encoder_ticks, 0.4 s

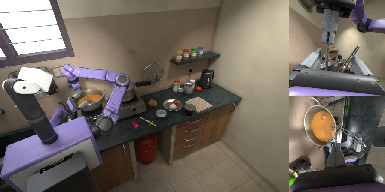R joints 140 51 74 110 69 114 105, 475 -205 452, 36 -6 -93, -93 -6 -36, 4. L joints 47 1 127 82 -28 -42 79, 465 -226 401, -10 -91 39, -92 -7 -38, 94. Torso joints 815. Base. Camera -543 -139 974, 71 -45 -55, -56 -83 -5
3638,2630,2887,3298,2834,3345,3247,4,2583,2054,3493,2986,1729,1571,2948,94,815,0,0,2048

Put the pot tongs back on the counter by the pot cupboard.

3674,2634,2896,3297,2841,3376,3222,0,2611,2060,3492,3013,1708,1605,2984,94,816,0,0,2048
